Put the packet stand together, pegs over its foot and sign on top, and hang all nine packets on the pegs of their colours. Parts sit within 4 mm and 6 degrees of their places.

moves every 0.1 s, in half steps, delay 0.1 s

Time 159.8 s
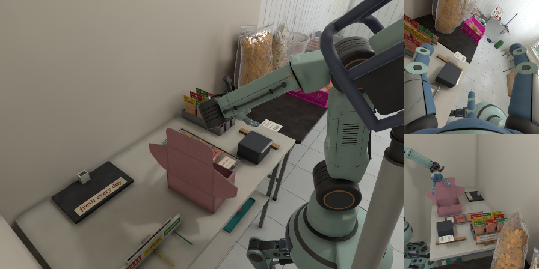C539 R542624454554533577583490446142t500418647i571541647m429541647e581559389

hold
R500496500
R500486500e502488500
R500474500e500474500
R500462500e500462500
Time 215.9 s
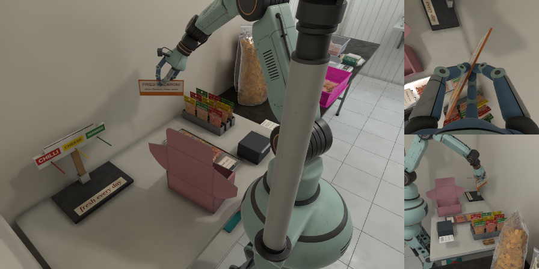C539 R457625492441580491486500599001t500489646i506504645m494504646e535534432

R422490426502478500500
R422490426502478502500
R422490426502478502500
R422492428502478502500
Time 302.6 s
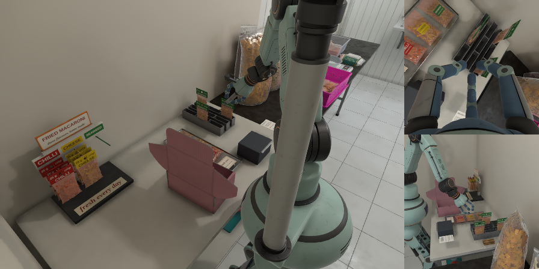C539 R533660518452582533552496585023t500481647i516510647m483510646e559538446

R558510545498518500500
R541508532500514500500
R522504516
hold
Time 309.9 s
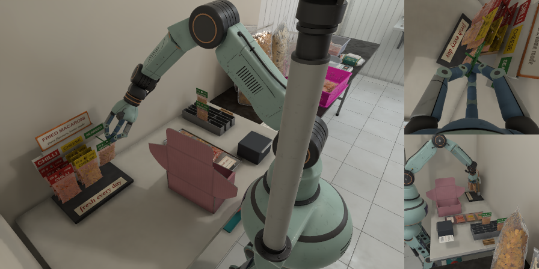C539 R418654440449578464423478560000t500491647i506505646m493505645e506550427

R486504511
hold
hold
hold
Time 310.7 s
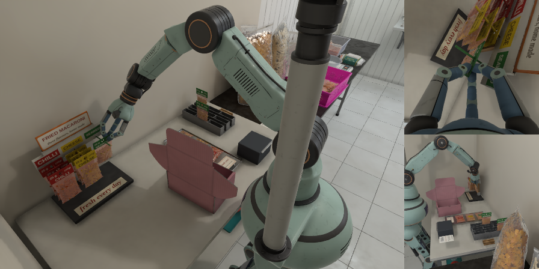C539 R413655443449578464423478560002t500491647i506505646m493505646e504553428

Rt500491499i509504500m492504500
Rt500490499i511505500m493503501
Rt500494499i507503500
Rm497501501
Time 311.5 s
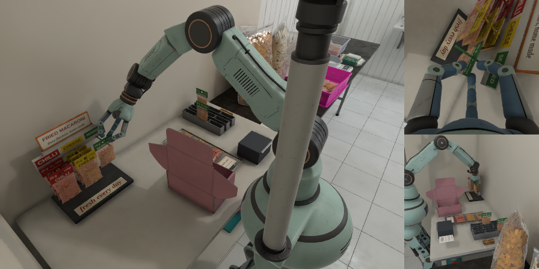C539 R413655443449578464423478560022t500481646i516510646m484509647e504553428

R527454511
R545442511500502500500
R563448518498510498500
R573466528496524499500
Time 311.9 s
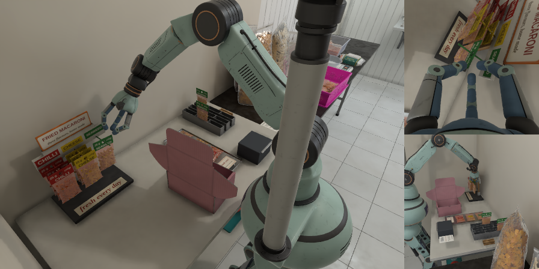C539 R419646445448578465424477561022t500481646i516510646m484509647e510546427

R575482538496532499500
R574492544495534497500
R573500546495536497500
R572504551495536497500
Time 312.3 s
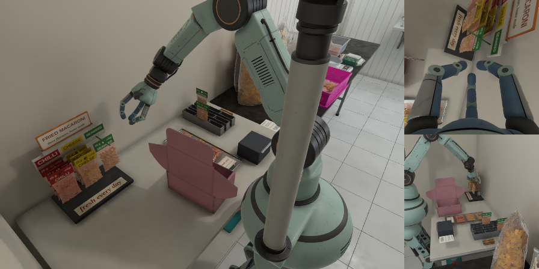C539 R435641453443578474439480577022t500481646i516510646m484509647e522537425

R572508553495534497500
R572512555495536497500
R571514557496536499500
R569516559496536499500
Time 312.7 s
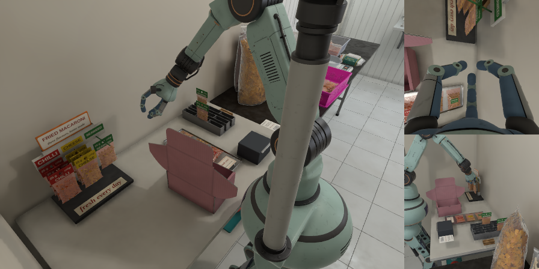C539 R449642463439578486459484590022t500481646i516510646m484509647e531533426

R570518561495536497500
R570520563495536497500
R572522565496536499500
R570522565496536499500
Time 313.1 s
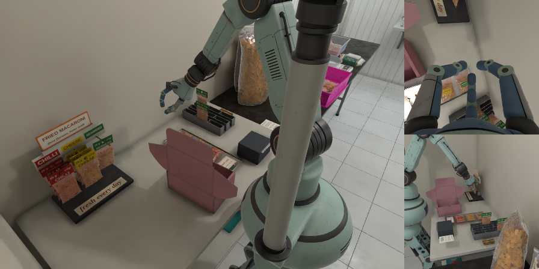C539 R467646479438578502488488599022t500481646i516510646m484509647e536532429

R570524563495536497500
R570524565495536497500
R570524565498536498500
R571524567498536498500
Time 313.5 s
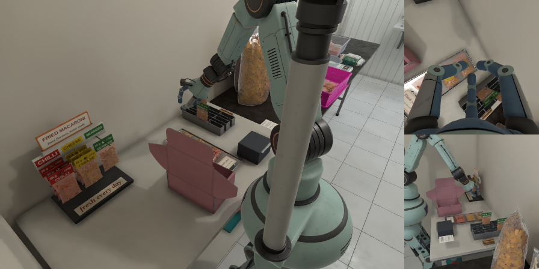C539 R483651493441579515515492599022t500481646i516510646m484509647e541534434

R571526567495538497500
R568524566496538499500
R568524564496536499500
R565524560498534498500
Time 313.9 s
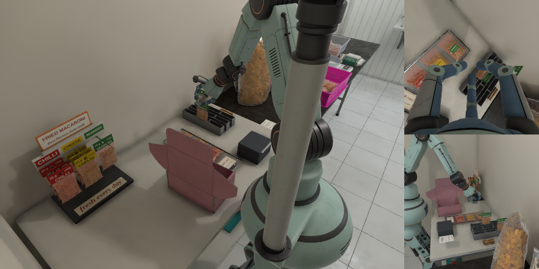C539 R498657508448580528542495591022t500481646i516510646m484509647e545537441

R560522555498532498500
R543514540498524498500
R525508523500514498500
R510502508500506498500
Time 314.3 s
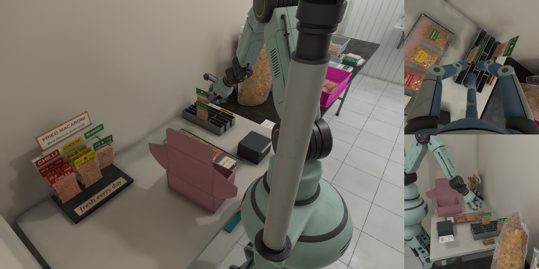C539 R510661519455581536560497580022t500481646i516510646m484509647e548540446

hold
R498500500
hold
hold
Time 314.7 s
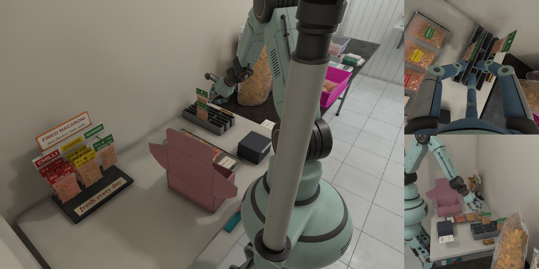C539 R512662521457582538563497578022t500481646i516510646m484509647e548540447

hold
hold
hold
R490516512
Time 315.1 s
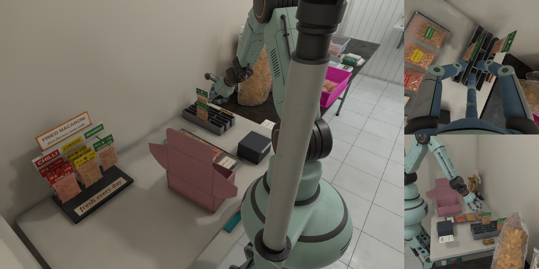C539 R512662521457582538563497578022t500481646i516510646m484509647e548540447

R481532526502500500500
R476544533
R478548533
R484544522
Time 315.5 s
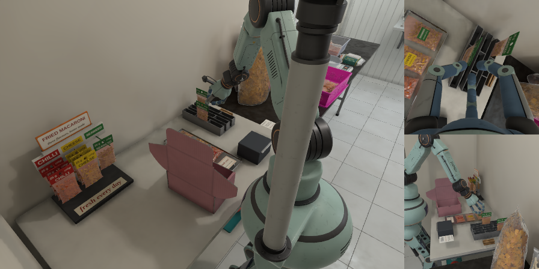C539 R509668526457582538563496578022t500481646i516510646m484509647e545546452

R490536512
R495518505
hold
R500500500
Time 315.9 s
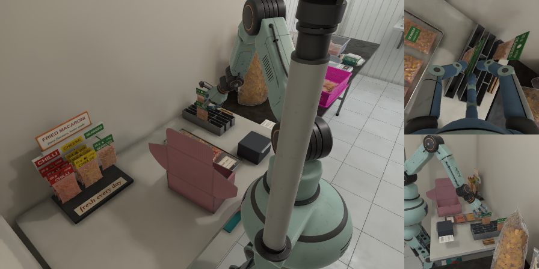C539 R506676529457582538563496578022t500481646i516510646m484509647e543552458

hold
hold
hold
hold
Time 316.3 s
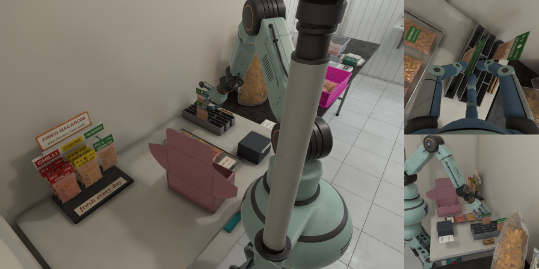C539 R506676529457582539563496578022t500481646i516510646m484509647e543552458

hold
hold
Rt500504500i497497500m504497500
hold
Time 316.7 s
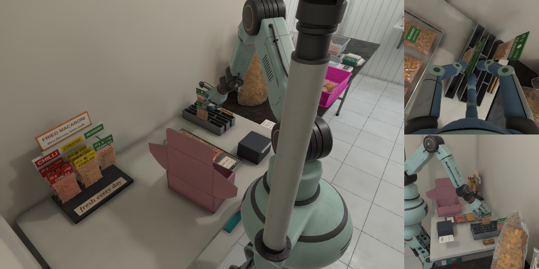C539 R506676529457582539563496578022t500481646i516510646m484509647e543552458

Rt500504500i496497500m505497500
Rt500504500i496498500m505497500
Rt500504500i496498500m505497500
Rt500504500i496498500m505497500
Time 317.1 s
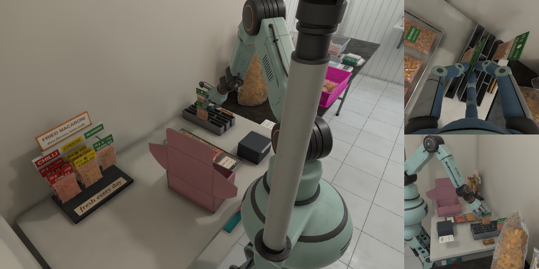C539 R506676529457582539563496578012t500486646i513507646m489506647e543552458

Rt500504500i496498500m505497499
Rt500501500i496498500m505497499
Rt500499500i495497500m501500499
Ri495497500
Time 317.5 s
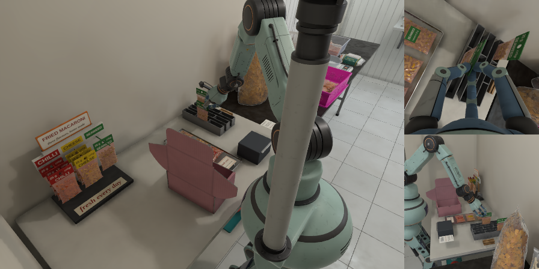C539 R506676529457582539563496578004t500489647i509505647m493504647e543552458

Rt500504499i497498498m504498498
Rt500507497i494496495m508495496
Rt500510495i491494492m513493493
Rt500510495i490494493m512493493
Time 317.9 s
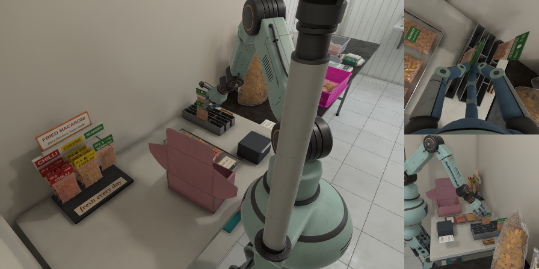C539 R506676529457582539563496578002t500489647i507504647m494504647e543552458

R500488500
R500466500m511493493
R502440500t500508496
R502420500500498500500
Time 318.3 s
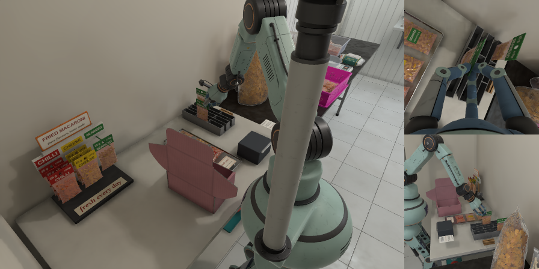C539 R506672529457582539563496578000t500490646i507504646m495504646e544550456

R500406500
R500400500
R500398498
R498396498
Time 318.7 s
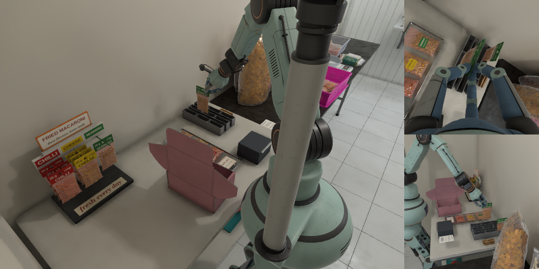C539 R507655529457582539562496578000t500490646i507504646m495504646e547540445

R484420481500492500500
R460462453502478500500
R442498434504468501500
R435514432504464501500
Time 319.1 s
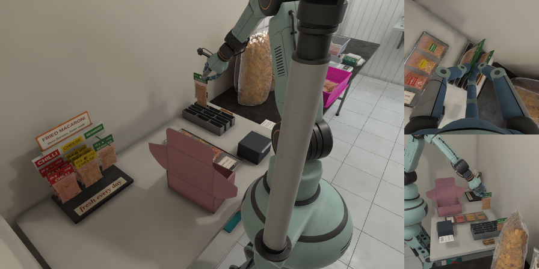C539 R502636524454581536556495582000t500490646i507504646m495504646e548532435

R439518431504464501500
R441516430502464502500
R444514428502464500500
R446514425504464499500
